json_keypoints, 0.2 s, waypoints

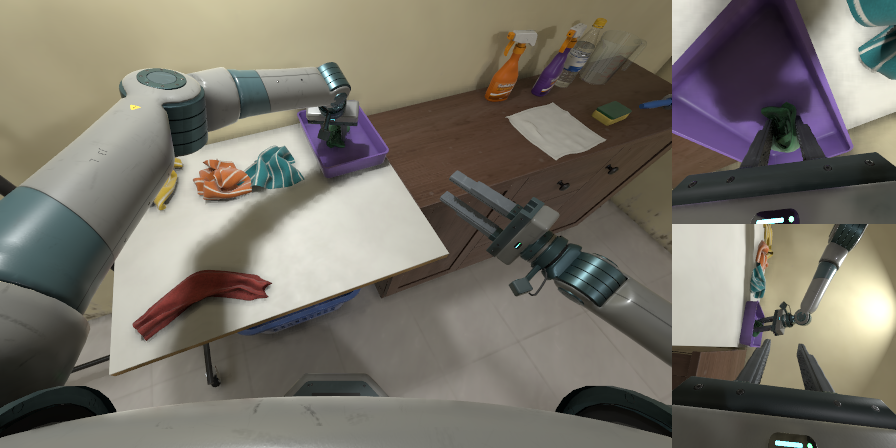R 507 -231 999, 74 68 0, 0 -1 100, 49. L 843 1 852, 46 -4 -89, 8 100 0, 39. Base. Head 0 56. Camera 126 -2 1444, 56 0 -83, 0 -100 0
{"right": {"points": [418.7, -312.2, 998.7, 507.0, -230.9, 964.2, 507.2, -231.3, 1033.6]}, "left": {"points": [788.9, 5.4, 958.7, 845.8, 30.3, 852.0, 841.1, -28.0, 851.9]}, "base": [0.0, 0.0, 0.000], "head": [0.000, 0.977]}

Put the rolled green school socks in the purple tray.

{"right": {"points": [418.7, -312.5, 998.7, 507.1, -231.1, 964.2, 507.2, -231.5, 1033.6]}, "left": {"points": [789.3, 2.4, 957.6, 846.3, 29.3, 850.8, 841.2, -33.0, 850.7]}, "head": [0.001, 0.977]}
